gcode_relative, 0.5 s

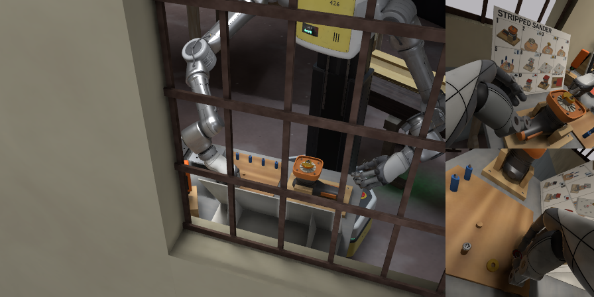R 670 -47 9, 0 2 -100, -8 100 2, 5, tips 17 36 121, 18 67 123, 7 47 76, -11 43 68. L 495 344 147, 7 -82 -57, -100 -8 0, 27, tips 15 -29 134, 24 -72 136, 6 -72 135, -11 -73 131. Base. Camera 1701 728 1358, -59 -45 -67, -58 81 -4

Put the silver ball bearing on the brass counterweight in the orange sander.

T1 G91 G1 X-0.3 Y0.8 Z7.1 A0.0 B0.0 C0.0 S0.0
T1 M100 (thumb) 0.3 1.0 1.0
T1 M100 (index) 0.9 -1.2 -0.7
T1 M100 (middle) 0.1 0.5 -4.7
T1 M100 (ring) 0.0 1.2 -3.9
T2 G91 G1 X0.0 Y0.0 Z0.0 A0.0 B0.0 C0.0 S26.8
